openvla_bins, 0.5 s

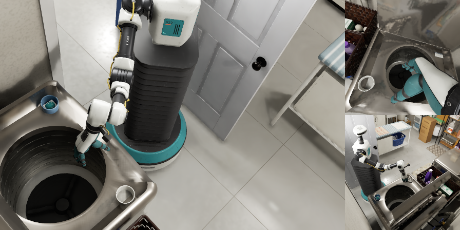R -298 157 1489, 22 56 80, -86 49 -11, 93, tips 15 -7 125, 21 101 126, 4 101 125, -12 102 122, -28 100 104. Camera 1641, 17 -49 -86

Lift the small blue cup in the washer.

55 117 190 123 149 181 246 128 128 128 128 128 128 128 128 128 128 128 128 128 128 128
